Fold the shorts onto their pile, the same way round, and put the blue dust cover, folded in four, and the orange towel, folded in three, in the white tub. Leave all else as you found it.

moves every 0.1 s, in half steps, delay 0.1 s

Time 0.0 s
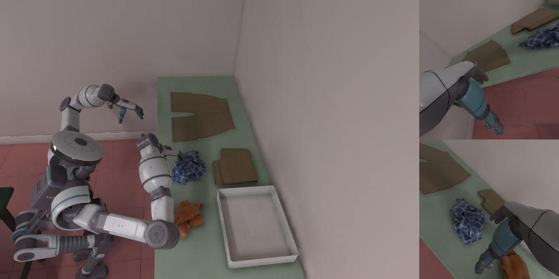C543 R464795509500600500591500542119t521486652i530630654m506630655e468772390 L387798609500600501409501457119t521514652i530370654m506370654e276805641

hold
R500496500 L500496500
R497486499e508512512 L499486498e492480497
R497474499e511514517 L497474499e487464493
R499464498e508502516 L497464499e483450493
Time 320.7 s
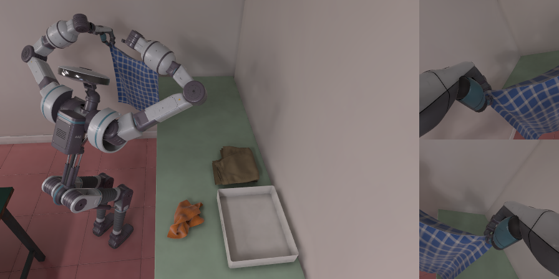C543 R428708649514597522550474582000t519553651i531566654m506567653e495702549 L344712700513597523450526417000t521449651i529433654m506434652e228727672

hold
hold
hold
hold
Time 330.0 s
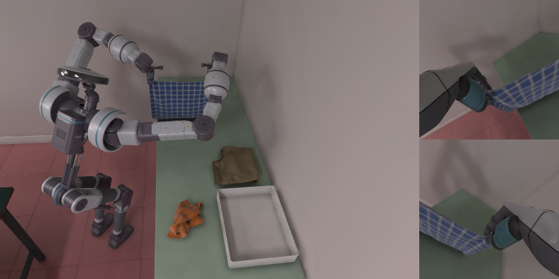C543 R519745655500600506488494599000t519553651i531566653m506567654e508742528 L420748642499600507513507401000t521449651i529433654m506434652e327687673

R506534459496500500500 L505534457496500500500
R508534458496500500500 L505534457496500500500
R506534459496498500500 L506534459496500500500e530504492
R506536459 L506536459496500500500e524486481
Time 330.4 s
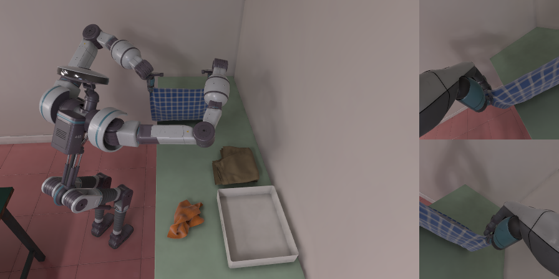C543 R520752645500600504488496599000t519553651i531566653m506567654e508745519 L421755633500600504512504401000t521449651i529433654m506434652e334689672

R505536457496500500500 L505534457496500500500e521472471
R505534457 L504534458496500500500e524484477
R505534457496500500500 L504534458496500500500e529502487
R506536459496500500500 L504536460496500500500e532512493
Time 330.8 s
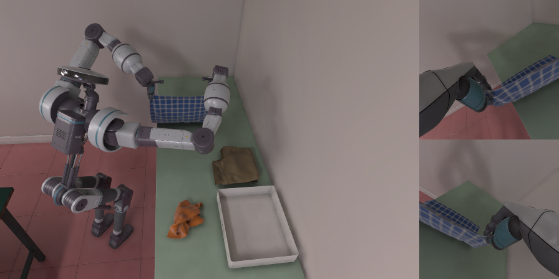C543 R521760636500600501488499599000t519553651i531566653m506567654e508748509 L422763624500600501512501401000t521449651i529433654m506434652e340685667

R505536462496500500500 L506536459496500500500e534512492
R506536459496500500500 L504534460495500498500
R506536459496500500500 L504534460495500498500
R504536460496500500500 L504534460496500500500
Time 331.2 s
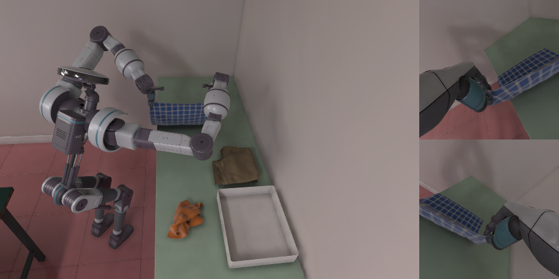C543 R522768627500600498488502599000t519553651i531566653m506567654e506750500 L424771615501600498512498401000t521449651i529433654m506434652e347688666

R504536460496500500500 L504536460496500500500
R506534463496500500500 L506534463496500500500
R506528468496500500500 L504530467496500500500
R504522476496500500500 L503522474496500500500
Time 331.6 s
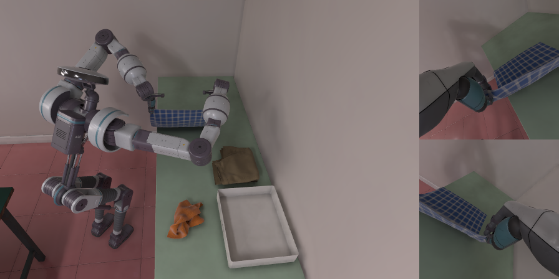C543 R523776619501600495488505599000t519553651i531566653m506567654e504751492 L425778606501600495512495401000t521449651i529433654m506434652e355692663

R502516481 L502516481
R500508491 L500508491
hold
R500500500
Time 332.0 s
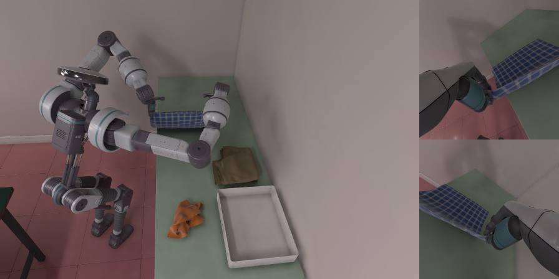C543 R524779615501600494488506599000t519553651i531566653m506567654e503751488 L425781603501600494512494401000t521449651i529433654m506434652e359694662

hold
hold
hold
hold
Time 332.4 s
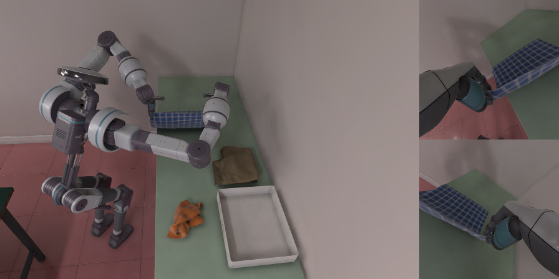C543 R524779615501600493488507599000t519553651i531566653m506567654e503751488 L425781603501600493512493401000t521449651i529433654m506434652e358694662

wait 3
R501502502 L500502500
R500510504497498499500 L500510504497500499500
R501520506496498500500 L499518507496500500500
R500530513493500499500 L500528513493498499500
R501536520493500499500 L500536518493498499500
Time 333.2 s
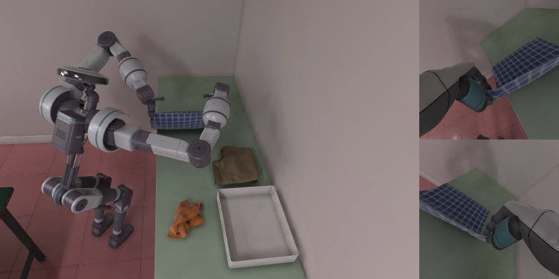C543 R524781616501600492487508599000t519553651i531566653m506567654e504752490 L425783604501600492512492401000t521449651i529433654m506434652e358695664

R500536527493500499500 L499536525492500497500
R499530530490500498500e510500538 L496530529490500498500e473524531
R496522536490500498500 L496522536490500498500
R493514544492500497500 L493516539492500497500
